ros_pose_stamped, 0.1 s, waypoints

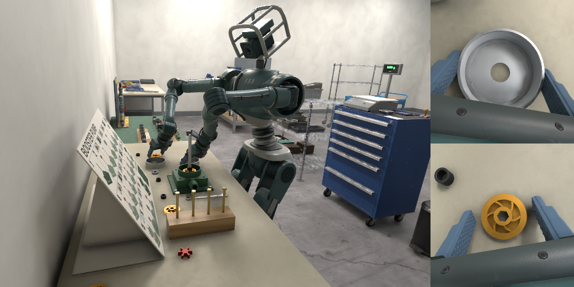R 454 -307 17, 18 -57 -81, -95 -30 0, 74. L 328 -121 24, 26 -53 -81, -90 -44 0, 99. Base. Camera 819 1100 523, -44 -85 -29, -89 45 4
right_pose: {position: {x: 0.4538, y: -0.3070, z: 0.0170}, orientation: {x: 0.768, y: -0.560, z: 0.250, w: 0.185}}
right_gripper: {position: 0.0740}
left_pose: {position: {x: 0.3282, y: -0.1211, z: 0.0239}, orientation: {x: 0.806, y: -0.505, z: 0.262, w: 0.165}}
left_gripper: {position: 0.0991}
base: {forward: 0.0000, left: 0.0000, turn_left: 0.000}

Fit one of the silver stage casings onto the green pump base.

right_pose: {position: {x: 0.4537, y: -0.3067, z: 0.0172}, orientation: {x: 0.768, y: -0.560, z: 0.250, w: 0.185}}
left_pose: {position: {x: 0.3281, y: -0.1212, z: 0.0324}, orientation: {x: 0.805, y: -0.505, z: 0.263, w: 0.165}}
left_gripper: {position: 0.0893}
base: {forward: 0.0003, left: 0.0005, turn_left: 0.000}
